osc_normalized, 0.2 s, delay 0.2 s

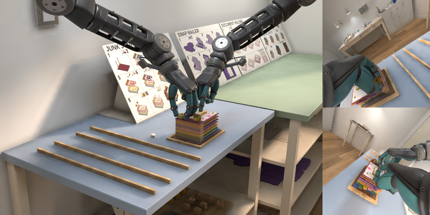R 182 -133 77, -5 15 -99, -25 95 16, 0, tips 33 78 95, 29 110 121, 5 40 64, -10 38 59. L 157 1 89, 0 1 -100, 95 32 0, 20, tips 17 -28 124, 25 -64 125, 5 -63 125, -10 -43 56. Base. Camera -704 787 496, 74 -60 -32, -63 -78 0

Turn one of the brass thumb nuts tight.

[0.000, 0.000, 0.000, 0.000, 0.000, 0.000, 1.00, 0.000, 0.000, 0.000, 0.000, 0.000, 0.000, 0.000, 0.000, 0.000, 0.000, 0.000, 0.000, 0.000, -0.002, 0.000, 0.000, -0.005, 0.570, 0.38, -0.008, -0.007, 0.000, 0.000, 0.000, 0.000, 0.000, 0.000, 0.000, 0.000, 0.004, 0.019, 0.000, 0.000, 0.000]
